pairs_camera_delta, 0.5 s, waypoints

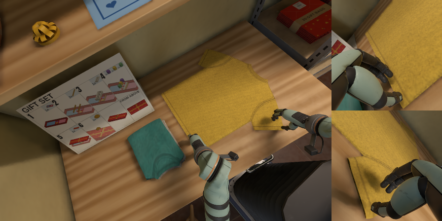R 442 48 573, 17 34 92, -48 -79 38, 28, tips 13 19 104, 18 60 105, 3 60 105. L 128 139 599, 18 35 92, 48 79 -39, 28, tips 12 -19 104, 18 -59 105, 4 -59 105. Base. Camera 655, -17 -35 -92

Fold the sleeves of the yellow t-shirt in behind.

R: position x=+7 y=+2 z=+18 rotation rx=+1.4 ry=-0.9 rz=+0.6 grip=-1 thumb thumb_x=+0 thumb_y=+0 thumb_z=+0 index index_x=+0 index_y=+0 index_z=+0 middle middle_x=+0 middle_y=+0 middle_z=+0 | L: position x=+7 y=+4 z=+18 rotation rx=+1.9 ry=-1.7 rz=+0.3 grip=+1 thumb thumb_x=+0 thumb_y=+0 thumb_z=+0 index index_x=+0 index_y=+0 index_z=+0 middle middle_x=+0 middle_y=+0 middle_z=+0
